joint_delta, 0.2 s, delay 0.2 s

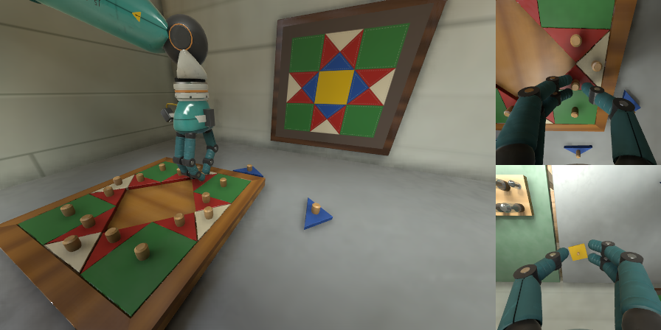R joints 90 114 -51 103 113 -105 -75, 375 -478 303, -1 -1 -100, -5 100 -1, 29, tips 0 -23 146, 12 23 147, -12 22 147. L joints 102 82 -95 117 -90 67 57, 437 280 45, 0 0 -100, 100 0 0, 13, tips 0 13 146, 12 -17 146, -12 -16 147. Torso joints 422. Base. Camera 184 41 208, 82 40 -41, 44 -90 0

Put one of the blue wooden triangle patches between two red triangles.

R500499500499500500500501t500500500i500500500m500500500 L530452530436543545496516t500510500i500494500m500493500 B500500500
